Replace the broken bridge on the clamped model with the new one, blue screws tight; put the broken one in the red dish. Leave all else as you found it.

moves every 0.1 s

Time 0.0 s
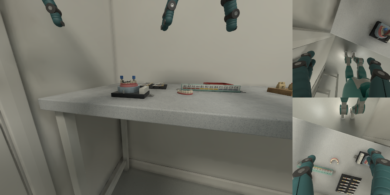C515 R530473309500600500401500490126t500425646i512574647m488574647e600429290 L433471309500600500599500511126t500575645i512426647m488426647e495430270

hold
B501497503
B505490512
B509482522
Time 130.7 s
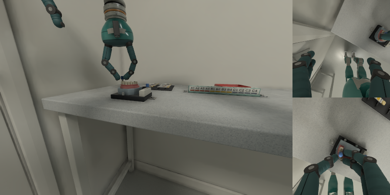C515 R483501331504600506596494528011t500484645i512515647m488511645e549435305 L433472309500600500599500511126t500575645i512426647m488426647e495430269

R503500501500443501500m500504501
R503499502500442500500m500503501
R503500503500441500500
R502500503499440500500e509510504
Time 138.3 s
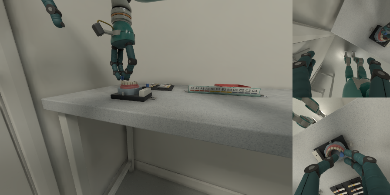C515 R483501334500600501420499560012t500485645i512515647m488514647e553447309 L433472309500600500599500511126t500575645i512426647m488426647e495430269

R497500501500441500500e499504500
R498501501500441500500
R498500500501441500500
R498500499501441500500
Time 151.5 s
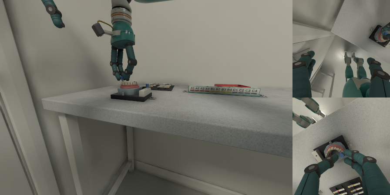C515 R483501334499600500420499560012t500485645i512515647m488514646e553447310 L433472309500600500599500511126t500575645i512426647m488426647e495429269

R498500501500441500500
R498499500501441500500
R498500500501441500500
R497500500501441500500e497504501
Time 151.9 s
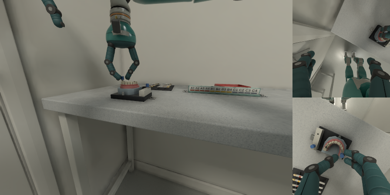C515 R482501334499600501403499476012t500485645i512515647m488514646e552450310 L433472309500600500599500511126t500575645i512426647m488426647e495429269

R498500499500441500500
R498500498501441500500
R498500498501442500500e497504501
R499500498501441500500
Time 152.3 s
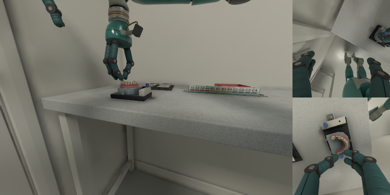C515 R481500333499600501457500410012t500485645i512515647m488514646e552451311 L433472309500600500599500511126t500575645i512426647m488426647e495429269

R500500498501441500500
R500500498501441500500e499503501
R500500497500441500500
R501500497500441500500
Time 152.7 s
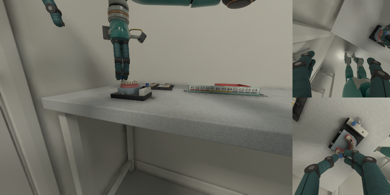C515 R481500332499600500533500406012t500485645i512515647m488514646e552453311 L433472309500600500599500511126t500575645i512426647m488426647e495429269

R501500498501441500500e502501500
R501500499501446500500t500505500i500495500m500495500
R501500500501466500500
R501502500500486500500t500502500i500494500m500495500
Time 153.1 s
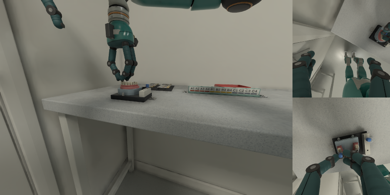C515 R481501332500600501588501452008t500487646i512512647m488511647e552455311 L433472309500600500599500511126t500575645i512426647m488426647e495429269

R501500500500496500500t500499500i500494500m500495500
Ri500494500m500495500
Rm500495500
Rt500509497i500496497m500496498
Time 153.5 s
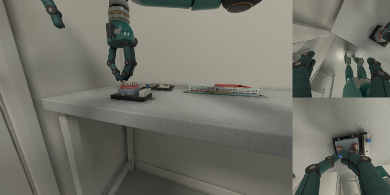C515 R482501332500600501589501455004t500485646i512507648m488505647e552455311 L433472309500600500599500511126t500575645i512426647m488426647e495429269

R499500500500506500500t500515494i500492495m500494496
R499500501500527500500t500517492i500490494m500492495
R499500501499548500500i500489495e499495499
R500499501499558500500t500515493i500487494m500495498
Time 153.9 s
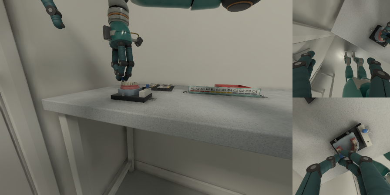C515 R481502332499600500558501418000t500489645i512507646m488499643e552455311 L433473309500600500599500511126t500575645i512426647m488426647e495430269

R500499501499560500500
R500500502499560500500e498496500
R501499502499560499500
R501499502500560499500
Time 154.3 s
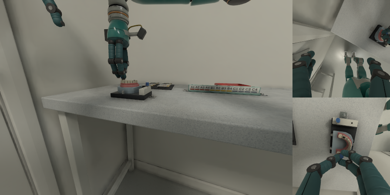C515 R481500334500600500473500404000t500490644i512507646m488498643e551452311 L433471309500600500599500511126t500575645i512426647m488426647e495429269

R501499501500560500500e501494499
R502499501500560500500i500485493m500497498
R502499501499560500500e501493499
R502500501499559500500t500515493i500486494
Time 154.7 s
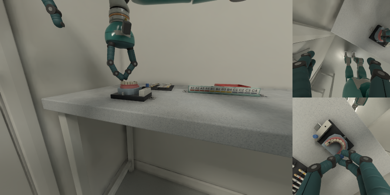C515 R482501334500600500408500461000t500491644i512507647m488499642e552450310 L433472309500600500599500511126t500575645i512426647m488426647e495429269

R502499501500559500500
R502499501500559500500e503493499
R502500501500560500500
R502500501500560500500e503491498 Le500499499
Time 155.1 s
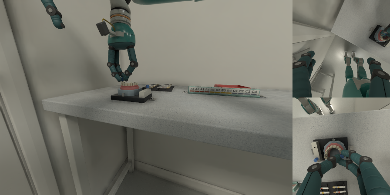C515 R483502333500600500412500547000t500491644i512508647m488499642e553449310 L433473309500600500599500510126t500575645i512426647m488426647e495429269

R503500501500560500500 Le500504501
R503499500500559500500
R503500500500559500500e503492498
R503500500499559500500
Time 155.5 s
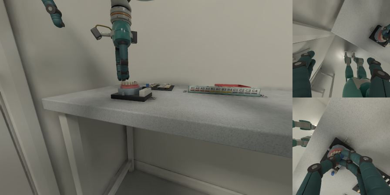C515 R483501333499600501480499598000t500491644i512508647m488499642e554445309 L433472309500600500599500511126t500575645i512426647m488426647e495430269

R503500500499560499500
R502500499499560499500e499491497
R502500499500560499500
R502500499500559499500e499489496
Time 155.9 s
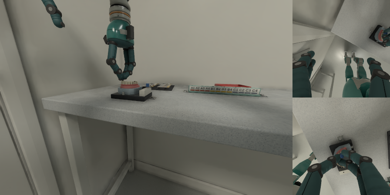C515 R482501332499600501564500576000t500491645i512508647m488499642e553441308 L433472309500600500599500511126t500575645i512426647m488426647e495430269

R502500498499559500500
R501500498499560500500
R501500498499554499500e496490496
R502500498499532499500
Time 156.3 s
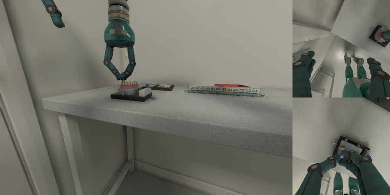C515 R482501332499600501600501507000t500491645i512508647m488499642e552438306 L433472309500600500599500511126t500575645i512426647m488426647e495430269

R503500498499511499500
hold
hold
R501500499500500500500
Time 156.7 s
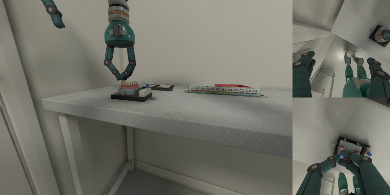C515 R482501332499600500600501502000t500490645i512507647m488499642e551437306 L433472309500600500599500511126t500575645i512426647m488426647e495430269

hold
R501500499
hold
R500500500500500500500
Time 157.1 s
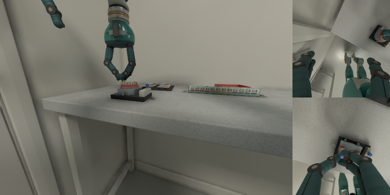C515 R481501332499600501600501501000t500491645i512507647m488499642e551437306 L433472309500600500599500511126t500575645i512426647m488426647e495430269

hold
hold
hold
R500500500500500500500
